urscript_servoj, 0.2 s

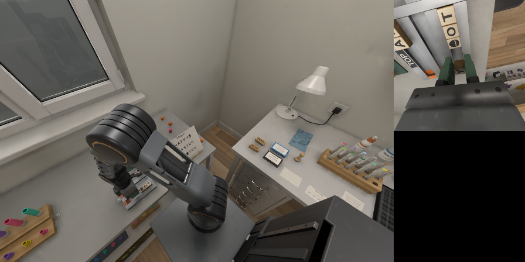R joints -31 31 122 6 33 116, 358 192 61, -13 0 -99, -99 1 13, 23. Torso joints 477. Base. Camera -3 113 742, 48 -45 -75, -69 -73 0
servoj([-0.5390, 0.5358, 2.1365, 0.1107, 0.5828, 2.0213])
rq_move(192)
set_torso([0.477])
set_base([0.000, 0.000, 0.0000])

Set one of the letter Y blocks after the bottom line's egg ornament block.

servoj([-0.5336, 0.5522, 2.1411, 0.1174, 0.5547, 1.9997])
rq_move(203)
set_base([0.000, 0.000, 0.0001])
